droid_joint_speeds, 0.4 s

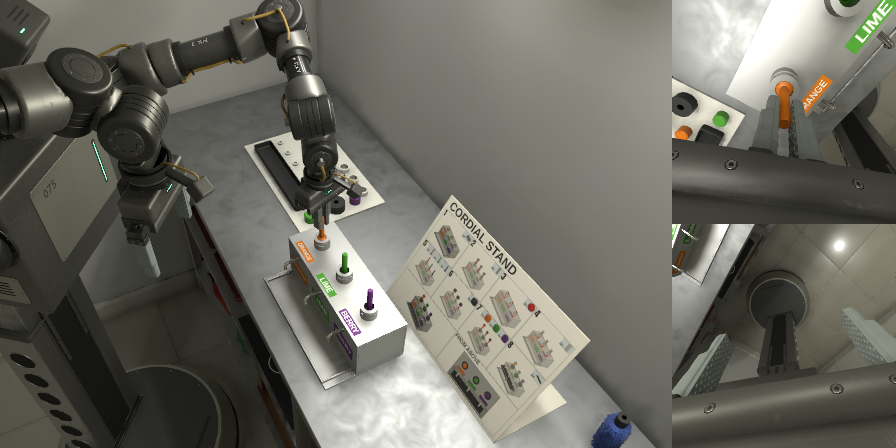R joints 162 17 -125 116 -49 57 -171, 380 -140 511, 0 0 -100, 0 -100 0, 110. L joints 106 31 -115 105 -71 9 132, 519 237 199, 0 0 -100, -51 -86 -1, 11. Torso joints 847. Base. Camera 752 -681 1171, -15 68 -72, 98 21 0

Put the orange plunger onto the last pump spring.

[0.00, 0.01, 0.00, 0.01, 0.00, 0.00, 0.01, 0.00, -0.06, -0.01, -0.01, -0.01, 0.02, -0.05, 0.00, 0.78, 0.000, 0.000, 0.000, 0.000]
